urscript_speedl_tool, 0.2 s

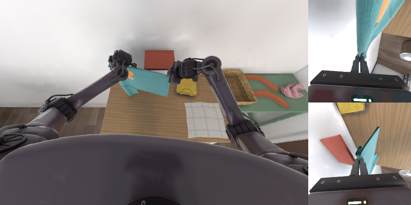R 89 504 450, -30 78 54, -26 48 -84, 4. L -265 502 547, -55 64 54, -26 48 -84, 4. Base. Camera 853, 0 89 47, 100 0 0

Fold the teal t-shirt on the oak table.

speedl(in_tool([-0.003, -0.072, 0.019, -0.02, -0.02, -0.24]), a=5) # right
rq_move(251) # right
speedl(in_tool([-0.025, 0.003, -0.018, -0.04, -0.02, -0.25]), a=5) # left
rq_move(254) # left
set_base([0.000, 0.000, 0.00])
